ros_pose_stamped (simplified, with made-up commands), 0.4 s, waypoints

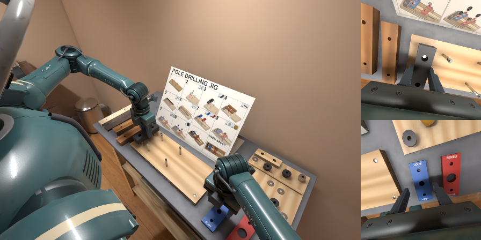R 362 -258 54, 0 0 -100, -2 -100 0, 59. L 395 158 71, 0 0 -100, 0 -100 0, 35. Base. Camera 120 -338 618, 53 53 -66, 70 -72 -2
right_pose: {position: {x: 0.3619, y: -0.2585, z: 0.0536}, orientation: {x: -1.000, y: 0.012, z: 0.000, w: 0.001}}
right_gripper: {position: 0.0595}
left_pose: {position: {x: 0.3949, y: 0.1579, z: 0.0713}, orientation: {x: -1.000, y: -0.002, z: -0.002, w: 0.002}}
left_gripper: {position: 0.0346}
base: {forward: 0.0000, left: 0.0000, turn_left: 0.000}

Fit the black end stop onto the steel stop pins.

right_pose: {position: {x: 0.3620, y: -0.2584, z: 0.0536}, orientation: {x: -1.000, y: 0.012, z: 0.001, w: 0.001}}
left_pose: {position: {x: 0.3950, y: 0.1580, z: 0.0449}, orientation: {x: -1.000, y: -0.002, z: -0.002, w: 0.002}}
left_gripper: {position: 0.0002}
